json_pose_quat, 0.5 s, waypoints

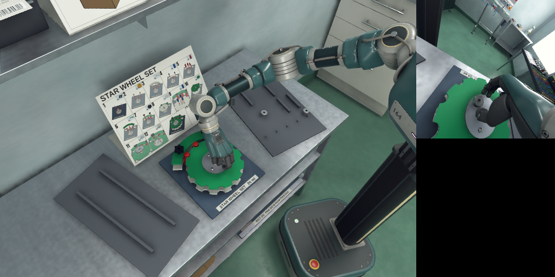R 533 -178 867, 1 0 -100, -36 93 0, 38, tips 17 20 124, 23 72 125, 6 72 125, -10 41 66, -21 38 59. Base. Camera 719 401 1812, -14 -58 -80, -98 22 1
{"arm": {"position": [0.533, -0.178, 0.867], "rotation": [0.005, -0.182, 0.983, 0.001], "gripper": 0.038, "thumb": [0.017, 0.020, 0.124], "index": [0.023, 0.072, 0.125], "middle": [0.006, 0.072, 0.125], "ring": [-0.010, 0.041, 0.066], "little": [-0.021, 0.038, 0.059]}, "base": [0.000, 0.000, 0.000]}

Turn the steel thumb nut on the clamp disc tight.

{"arm": {"position": [0.524, -0.185, 0.864], "rotation": [0.004, -0.276, 0.961, 0.003], "gripper": 0.036, "thumb": [0.015, 0.022, 0.124], "ring": [-0.010, 0.040, 0.065]}}
